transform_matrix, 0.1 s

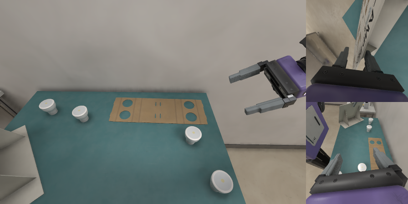R 402 -234 386, 1 85 -53, 97 11 20, 94. L 337 609 246, -53 14 -84, 58 -66 -48, 49. Base. Camera 130 2 641, 68 1 -73, 2 -100 0
right matrix: -0.232 0.973 0.012 0.402 0.513 0.112 0.851 -0.234 0.826 0.203 -0.525 0.386; gripper: 0.094
left matrix: 0.614 0.583 -0.532 0.337 0.741 -0.657 0.135 0.609 -0.271 -0.477 -0.836 0.246; gripper: 0.049
base: 0.000 0.000 0.000

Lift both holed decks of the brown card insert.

right matrix: -0.231 0.973 0.012 0.402 0.513 0.112 0.851 -0.234 0.826 0.203 -0.525 0.386
left matrix: 0.609 0.588 -0.532 0.337 0.746 -0.652 0.133 0.609 -0.269 -0.478 -0.836 0.246; gripper: 0.050
